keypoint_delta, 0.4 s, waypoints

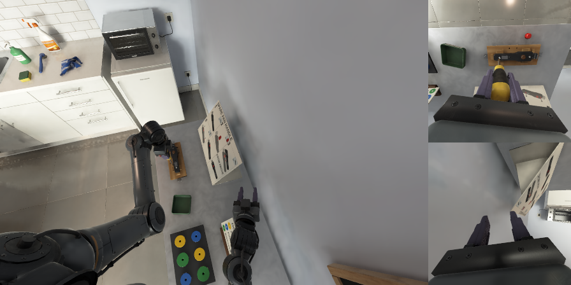R 144 713 170, 24 46 86, -95 29 12, 46. L -243 773 374, 0 100 1, -5 -1 100, 30. Base. Camera 1012, 0 87 50, 100 0 0

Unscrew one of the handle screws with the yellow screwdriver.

R500500500 L508525502514500468486500535
